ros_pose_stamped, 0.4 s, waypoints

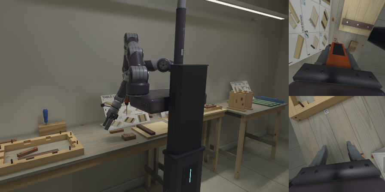R 388 246 918, 11 45 -89, 97 -23 1, 62. L 458 33 1096, 1 -1 -100, -100 0 -1, 46. Base. Camera -870 770 1414, 81 -55 -20, -56 -83 2
right_pose: {position: {x: 0.3883, y: 0.2457, z: 0.9176}, orientation: {x: -0.761, y: -0.603, z: -0.190, w: 0.145}}
right_gripper: {position: 0.0621}
left_pose: {position: {x: 0.4582, y: 0.0326, z: 1.0957}, orientation: {x: 0.709, y: -0.705, z: 0.005, w: 0.001}}
left_gripper: {position: 0.0462}
base: {forward: 0.0000, left: 0.0000, turn_left: 0.000}

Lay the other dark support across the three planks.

right_pose: {position: {x: 0.3894, y: 0.2495, z: 0.9156}, orientation: {x: -0.761, y: -0.604, z: -0.188, w: 0.144}}
left_pose: {position: {x: 0.4599, y: 0.0380, z: 1.0956}, orientation: {x: 0.709, y: -0.705, z: 0.007, w: 0.003}}
left_gripper: {position: 0.0364}
base: {forward: 0.0170, left: 0.0833, turn_left: 0.070}
